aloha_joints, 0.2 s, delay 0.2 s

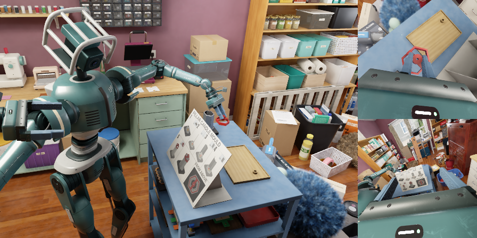R joints 23 65 48 115 -55 87 3, 312 -343 555, 60 78 -17, 76 -62 -17, 110. L joints 101 95 -111 86 -74 44 -26, 464 584 183, 62 -10 -78, -15 -99 0, 23. Torso joints 489. Base. Camera 895 -743 927, -41 77 -49, 87 49 4
[1.771, 1.649, -1.942, 1.493, -1.295, 0.761, -0.448, 0.21, 0.403, 1.129, 0.846, 2.010, -0.963, 1.515, 0.044, 1.00, 0.489, 0.000, 0.000, 0.000]

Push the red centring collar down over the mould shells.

[1.897, 1.852, -1.846, 1.477, -1.288, 1.024, -0.623, 0.00, 0.405, 1.132, 0.845, 2.009, -0.962, 1.513, 0.045, 1.00, 0.488, 0.000, 0.000, 0.000]
